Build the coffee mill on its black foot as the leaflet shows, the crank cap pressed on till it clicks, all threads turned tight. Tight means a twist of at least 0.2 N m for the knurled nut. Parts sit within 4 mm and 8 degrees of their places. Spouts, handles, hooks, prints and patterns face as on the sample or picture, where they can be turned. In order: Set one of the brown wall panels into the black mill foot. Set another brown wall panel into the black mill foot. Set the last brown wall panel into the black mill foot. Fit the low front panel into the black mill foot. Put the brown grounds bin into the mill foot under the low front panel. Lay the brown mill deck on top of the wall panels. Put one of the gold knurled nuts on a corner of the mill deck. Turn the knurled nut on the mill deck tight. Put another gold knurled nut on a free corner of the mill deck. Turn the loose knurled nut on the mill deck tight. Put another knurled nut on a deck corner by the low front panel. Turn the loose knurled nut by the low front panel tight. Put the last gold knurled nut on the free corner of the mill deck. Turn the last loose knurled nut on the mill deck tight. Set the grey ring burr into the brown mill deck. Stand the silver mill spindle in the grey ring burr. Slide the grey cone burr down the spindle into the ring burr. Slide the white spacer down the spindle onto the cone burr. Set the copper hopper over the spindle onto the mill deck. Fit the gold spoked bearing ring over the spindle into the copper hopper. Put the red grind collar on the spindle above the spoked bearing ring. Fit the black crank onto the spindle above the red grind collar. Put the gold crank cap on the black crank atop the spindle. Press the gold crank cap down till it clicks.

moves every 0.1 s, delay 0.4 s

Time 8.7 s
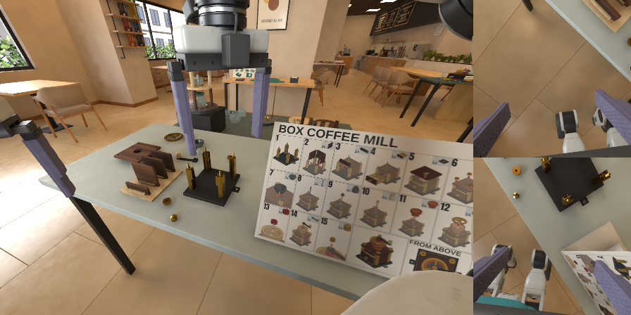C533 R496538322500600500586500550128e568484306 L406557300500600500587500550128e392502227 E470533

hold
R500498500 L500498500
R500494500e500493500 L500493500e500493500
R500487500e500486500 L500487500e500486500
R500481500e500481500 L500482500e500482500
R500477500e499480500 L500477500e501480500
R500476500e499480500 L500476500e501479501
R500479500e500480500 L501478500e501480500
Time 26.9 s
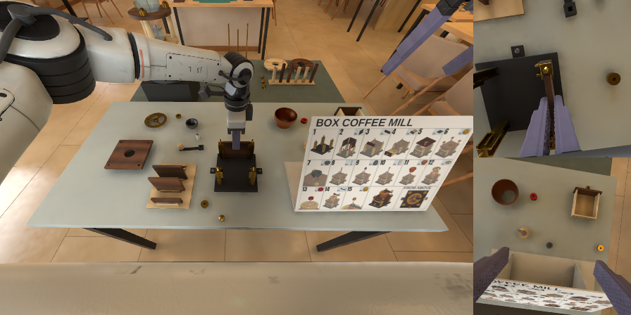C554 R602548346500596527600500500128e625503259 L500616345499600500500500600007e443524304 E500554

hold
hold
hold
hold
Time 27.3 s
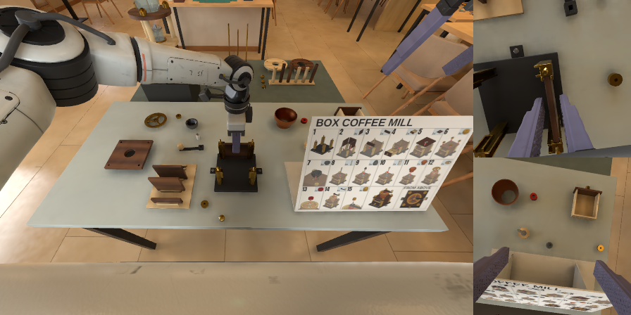C554 R602548346500596527600500500128e625503259 L500617345499600500500500600024e442524304 E500554

hold
L500489500
L500477500e498483497
L499468500
L497464499
L487463494
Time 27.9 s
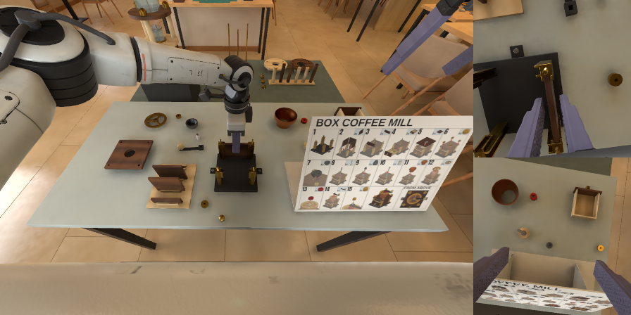C554 R602548346500596527600500500128e625503259 L500615345499600500500500600024e442523304 E500554

L473467488
L462477484
L455489481
L453498480
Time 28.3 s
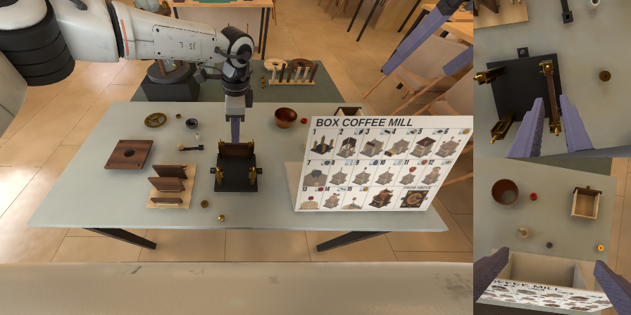C554 R602548346500596527600500500128e625503259 L497599344499600500500500600024e438513302 E500554

L452503480e454493482
L452506480e456496480
L453509479e458500479
L453512480e460504478
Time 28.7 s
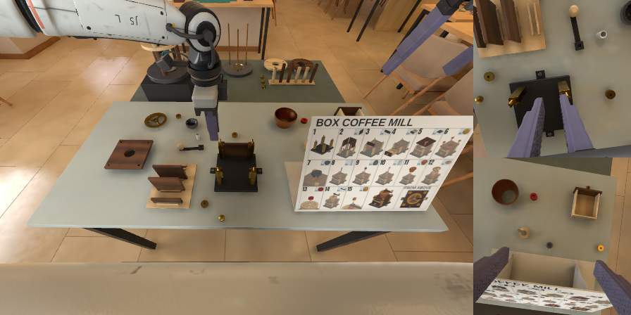C554 R602548346500596527600500500128e625503259 L478593336500600500501500600024e418506297 E500554

L457514481500501500500e463507477
L469521486e475510485
L482526492e488511495
L492518497
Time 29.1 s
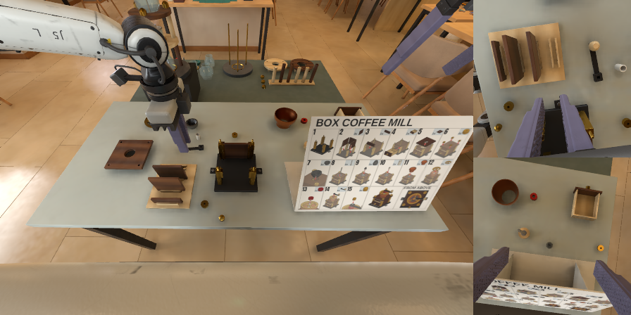C554 R602548346500596527600500500128e625503259 L457597327500600500500500600024e398506287 E500554

hold
hold
L500500500
L500502500
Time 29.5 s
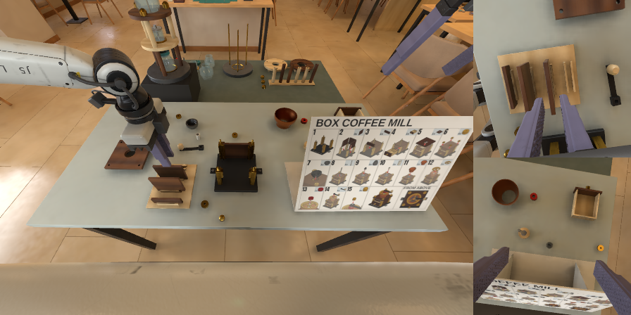C554 R602548346500596527600500500128e625503259 L448606323500600500501500600024e391510283 E500554

L500513499
L500523498499499500500e499519506
L500526499e498523506
L499524500500500500500e501515505
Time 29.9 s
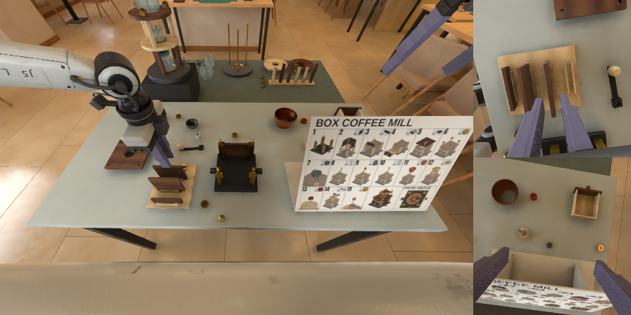C554 R602548346500596527600500500128e625503259 L448606323500600500501500600024e391510283 E500554

L500514500
hold
hold
L500499500500500500476
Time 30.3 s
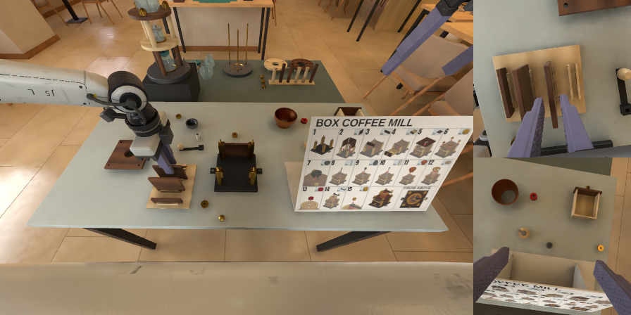C554 R602548346500596527600500500128e625503259 L448616322500600499501501600024e391517285 E500554

L500500501
hold
hold
hold
hold
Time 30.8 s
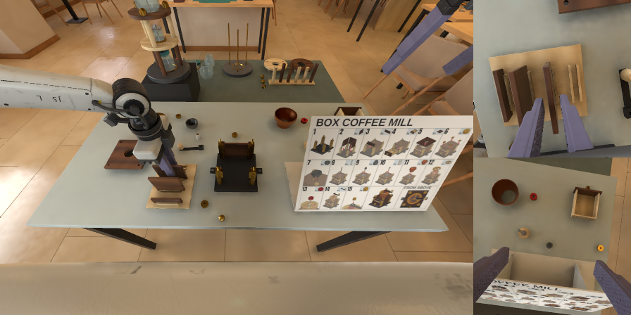C554 R602548346500596527600500500128e625503259 L448617322500600499501501600024e391518286 E500554

hold
hold
L500488499
L500475500
L501462501500499500500
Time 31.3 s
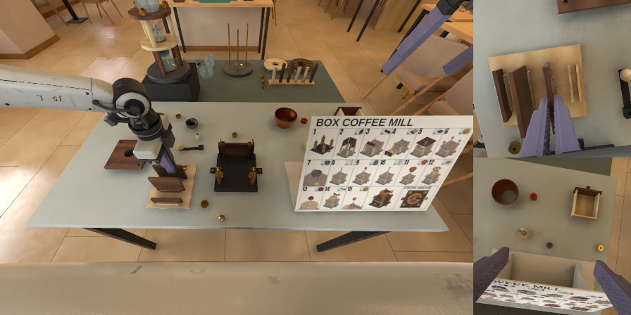C554 R602548346500596527600500500128e625503259 L448617323500600499501501600007e391518286 E500554

L503453502500496500500
L511452509500485500500e509477499
L520456516500474500500e520476507
L527461518499467500500e528478512
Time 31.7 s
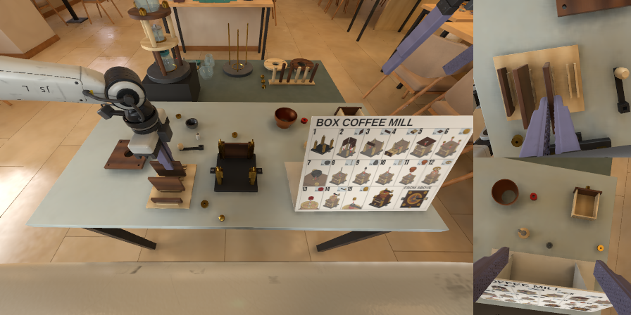C554 R602548346500596527600500500128e625503259 L448607323500600500500500600007e390514283 E500554

L530465518500463500500
L531466516501461500500
L532467513501461500500
L533471509500462500500
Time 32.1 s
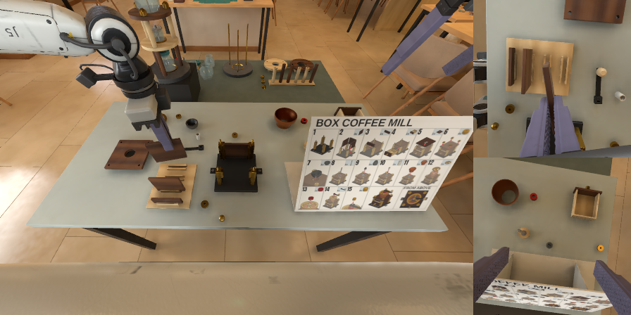C554 R602548346500596527600500500128e625503259 L456588328500600499465501594007e397504285 E500554

L534478506500462500500e534482504
L535492503501461500500e534485504
L534508500501463500500
L526529499500472500500
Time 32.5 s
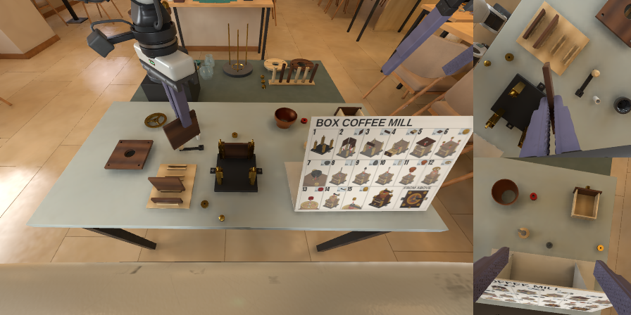C554 R602548346500596527600500500128e625503259 L470573334500600499419500558007e411496289 E500554

L516544500500482500500
L507546500500491499500
L502539499
L500522499
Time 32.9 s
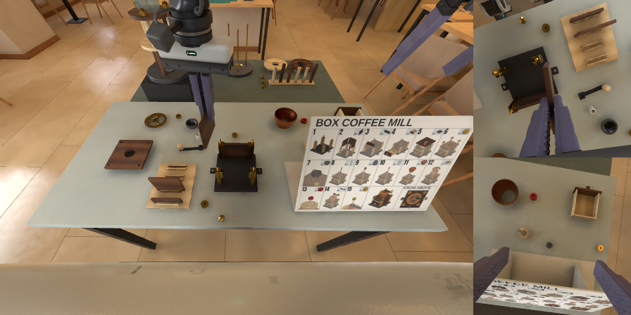C554 R602548346500596527600500500128e625503259 L484577335499600500400499509007e425493292 E500554

hold
hold
hold
hold
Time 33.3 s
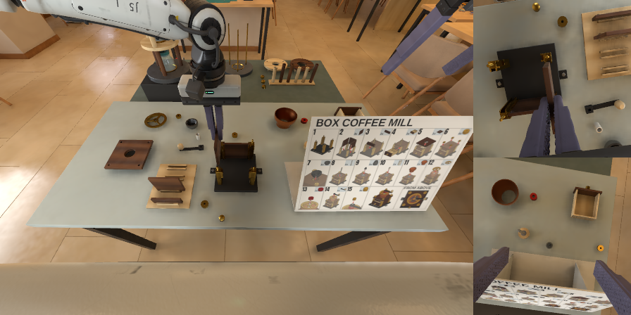C554 R602548346500596527600500500128e625503259 L486593334500600500400500501007e427499296 E500554

hold
L500504501
L500509501
L500511500
L500509500
hold
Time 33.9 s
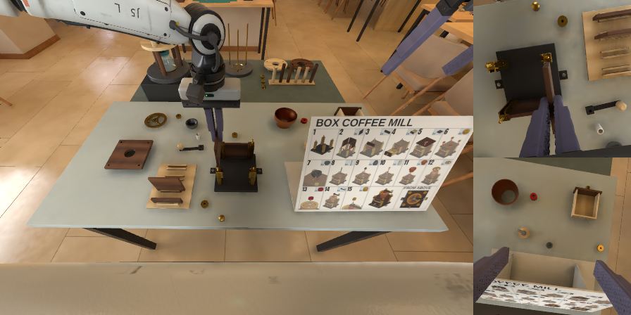C554 R602548346500596527600500500128e625503259 L486593335500600500400500501007e427500296 E500554

hold
hold
L500513500
L500526500e506509505
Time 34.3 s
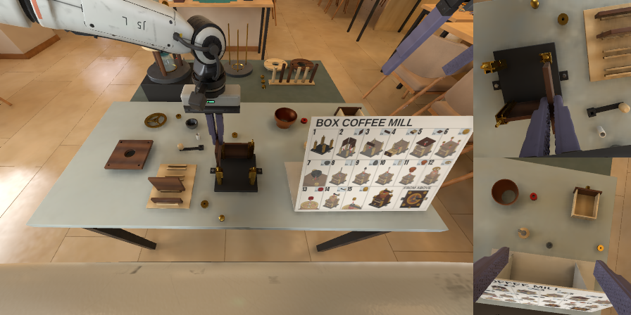C554 R602548346500596527600500500128e625503259 L486597335500600500400500501007e428501297 E500554

L500535500
L500536500
L500530500
L500520500501500500517e501514505
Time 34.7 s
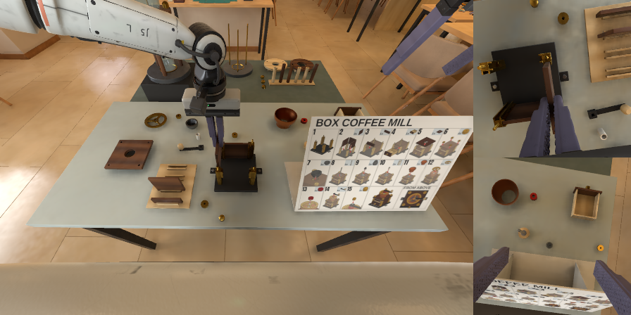C554 R602548346500596527600500500128e625503259 L486603335500600500400500501007e429503298 E500554

L500510500
L500504500500500500500
hold
hold
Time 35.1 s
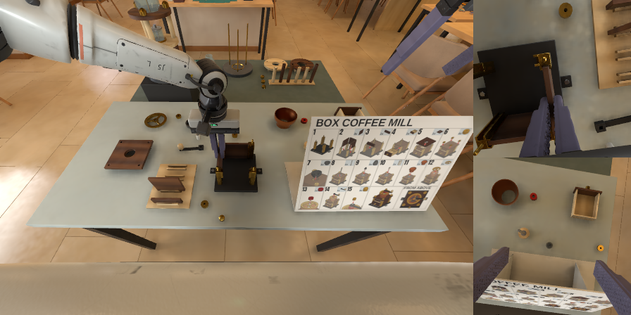C554 R602548346500596527600500500128e625503259 L486616335500600500400500501007e430511301 E500554

hold
hold
hold
L500488500
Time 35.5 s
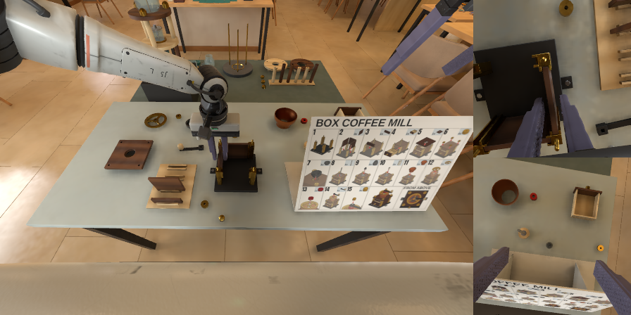C554 R602548346500596527600500500128e625503259 L486617335500600500400500501024e430512301 E500554

L500476500
L500468500
L499463499500501500500
L493458496500507500500
L486457492499515500500
L477469487499525500500
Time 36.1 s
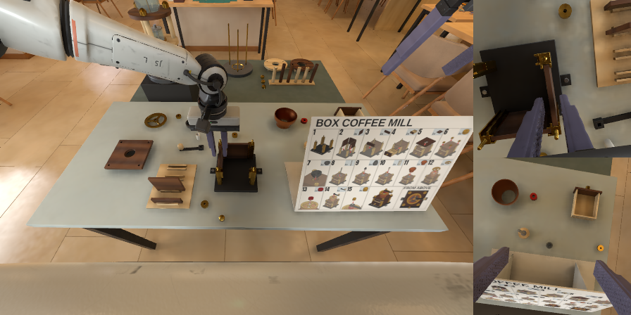C554 R602548346500596527600500500128e625503259 L486608335500600500400500501024e429507300 E500554

L469484484500533500500
L466495482500537500500
L466502481499537501500e466502485
L466506481499537501500
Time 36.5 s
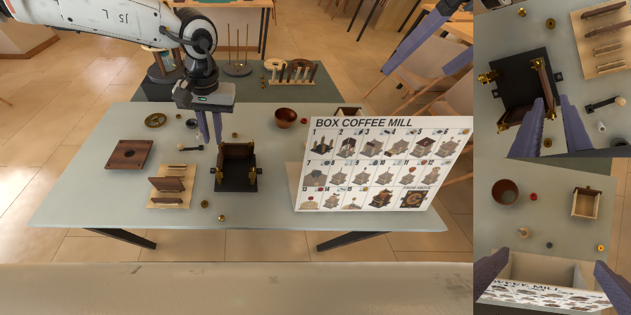C554 R602548346500596527600500500128e625503259 L480591331500600500403500524024e419499294 E500554

L466507482500537501500
L466507482500537500500
L466508481499537500500
L467513482499536501500
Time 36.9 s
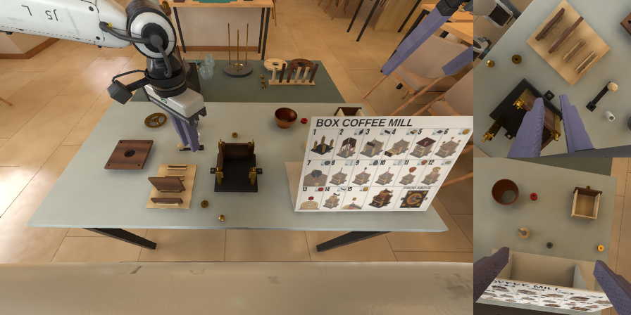C554 R602548346500596527600500500128e625503259 L465590323500600500431500573024e403500287 E500554

L470519484499533501500e475514482
L481527490500521500500e488513492
L492531496500509500500
L498521498
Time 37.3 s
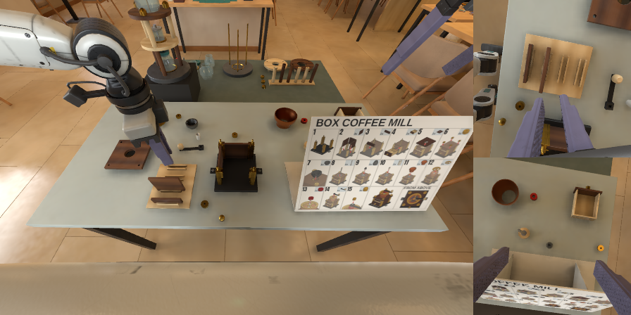C554 R602548346500596527600500500128e625503259 L450595315500600500481500598024e387507278 E500554

hold
hold
hold
L500512500
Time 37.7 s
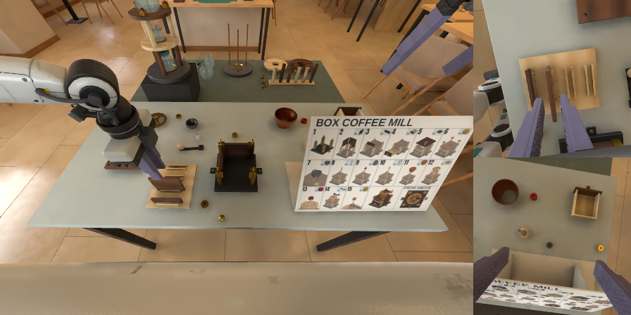C554 R602548346500596527600500500128e625503259 L444606312500600500501500600024e383512276 E500554

L501524500500500501500e501518508
L501527499
L500523500
L500513500
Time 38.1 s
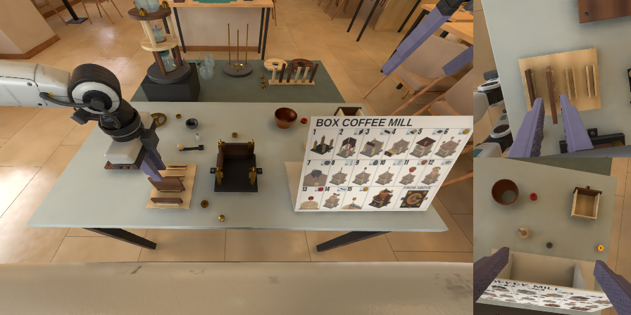C554 R602548346500596527600500500128e625503259 L444608312500600500501500600024e384513277 E500554

L500504500
hold
L500500500500500500476
hold
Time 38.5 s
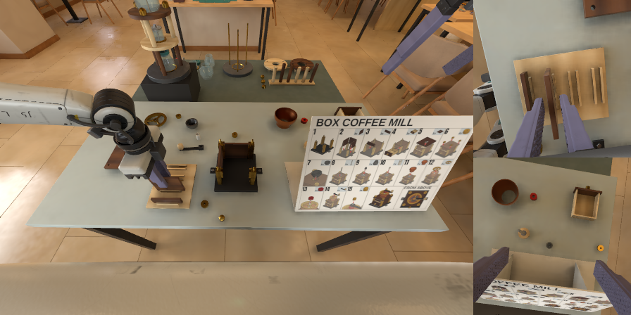C554 R602548346500596527600500500128e625503259 L445617312499600500501500600024e385519280 E500554

L500500500
hold
hold
hold
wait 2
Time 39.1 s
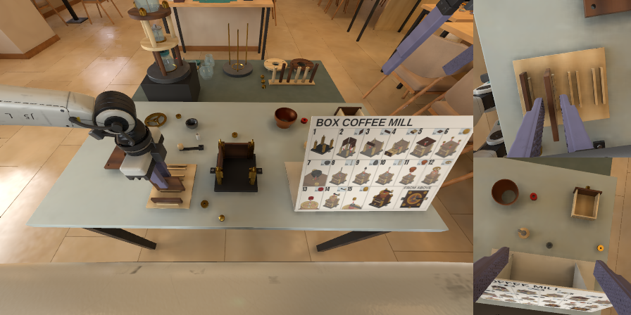C554 R602548346500596527600500500128e625503259 L445617312499600500501500600009e385519280 E500554

L500489500
L500475500
L501463500500499500500
L503455501499498500500
L511452503499493500500e506478498
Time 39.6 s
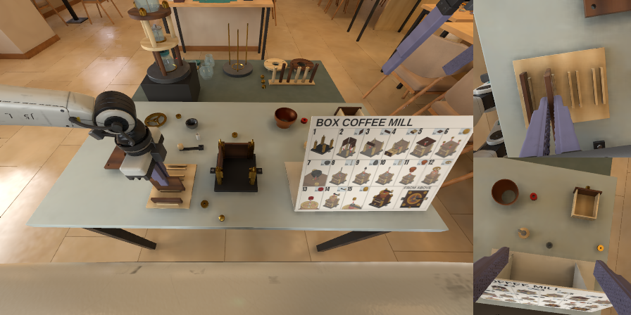C554 R602548346500596527600500500128e625503259 L445615312499600500501500600007e384518279 E500554

L521453506500487500500e515474505
L528456508500482500500
L532459509500479500500
L534461510500478500500
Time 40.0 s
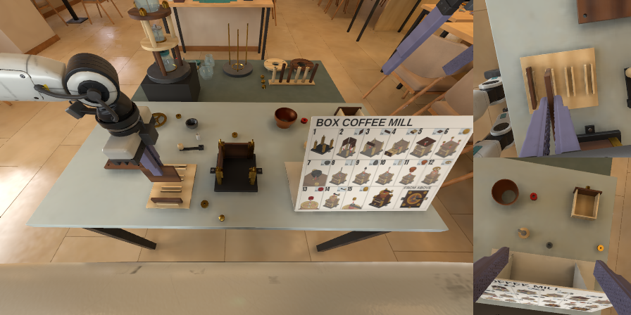C554 R602548346500596527600500500128e625503259 L447597312500600500496500600007e384511276 E500554

L536463511500477500500
L541473512500473500500e538477513
L546484513501470500500e544480514
L549493514501468500500e547487515
